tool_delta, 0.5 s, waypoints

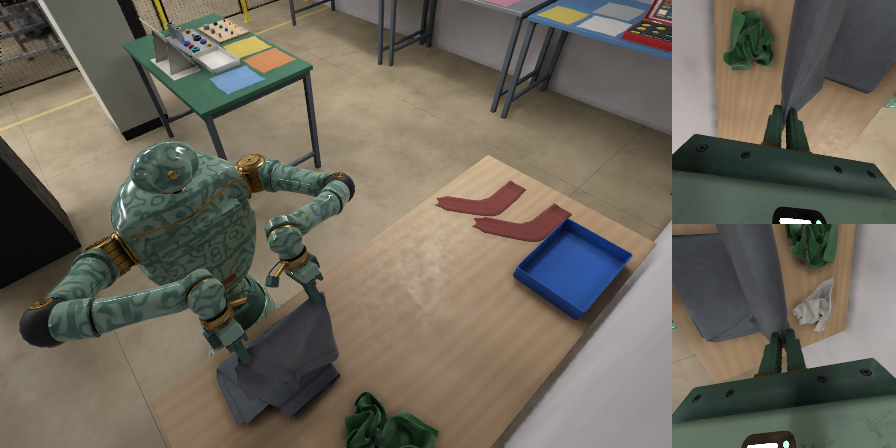R -271 849 346, 25 92 -30, 63 -39 -67, 8. L -109 850 496, 27 92 -28, -62 39 68, 8. Base. Camera 1975, -5 75 66, 100 6 0

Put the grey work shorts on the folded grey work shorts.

R500500500500500500499 L500499500500500500499 B472448500
